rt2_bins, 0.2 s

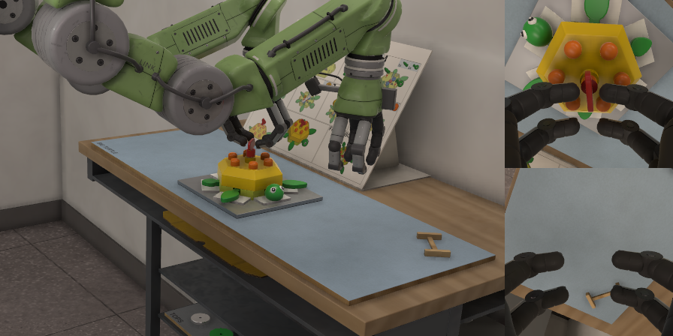R 495 -250 129, 0 0 -100, 84 54 0, 40, tips 19 -28 131, 18 28 131, -18 28 131, -18 -28 131. L 489 14 95, 0 0 -100, -58 82 0, 16, tips 18 16 131, 18 -16 131, -18 -16 131, -18 16 131. Base. Camera -344 -1142 522, 55 77 -31, 82 -57 5

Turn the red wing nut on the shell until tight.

0 128 128 128 128 128 128 174 128 128 128 128 128 128 128 128 128 128 128 128 128 129 128 128 128 132 223 128 128 128 128 128 128 128 128 128 128 128 128 128 128 128
